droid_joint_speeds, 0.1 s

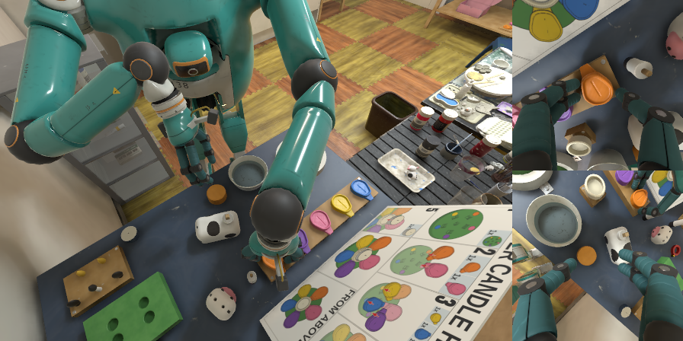R joints 68 33 -47 126 52 -104 101, 410 -10 134, 35 21 -91, 92 -27 29, 61, tips 0 -40 146, 12 38 147, -12 38 147. L joints 82 21 -46 47 59 -93 118, 610 91 35, -1 0 -100, -14 -99 0, 51, tips 0 35 145, 12 -33 147, -12 -33 147. Torso joints 462. Base. Camera 732 45 568, -55 10 -83, 23 97 -4

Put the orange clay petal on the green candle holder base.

[0.00, 0.00, 0.00, 0.00, 0.00, 0.00, 0.00, 0.52, 0.000, 0.000, 0.000, 0.000, 0.000, 0.000, 0.000, 0.000, 0.000, 0.00, 0.00, 0.00, 0.00, 0.00, 0.00, 0.00, 0.59, 0.000, 0.000, 0.000, 0.000, 0.000, 0.000, 0.000, 0.000, 0.000, 0.000, 0.000, 0.000, 0.00]
